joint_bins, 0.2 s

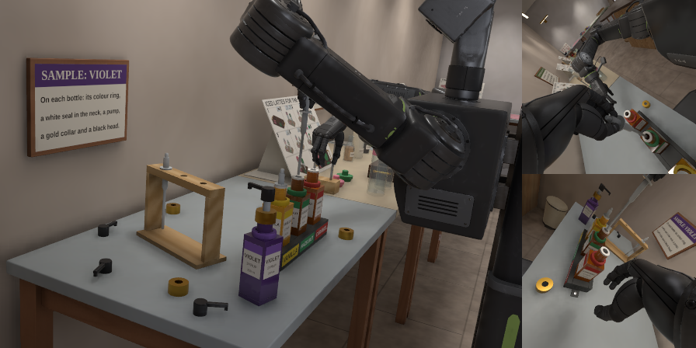R joints 110 82 -101 136 106 -58 -14, 364 -198 971, 0 0 -100, 41 91 0, 37, tips 13 15 104, 20 64 105, 5 64 105, -9 34 56, -18 33 50. L joints 127 36 -95 109 141 -63 -29, 364 0 1132, -1 0 -100, 16 99 -1, 5, tips 13 -29 104, 20 -48 105, 5 -44 105, -8 -36 47, -18 -35 42. Torso joints 644. Base. Camera -52 1079 1249, 41 -88 -24, -89 -44 9

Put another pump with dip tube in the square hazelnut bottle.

128 128 128 128 128 128 128 116 128 128 128 128 128 128 128 128 128 128 128 128 128 128 128 126 129 127 131 126 131 128 0 129 127 127 128 128 128 128 127 128 128 128 128 128 128 128 128 128 128 128
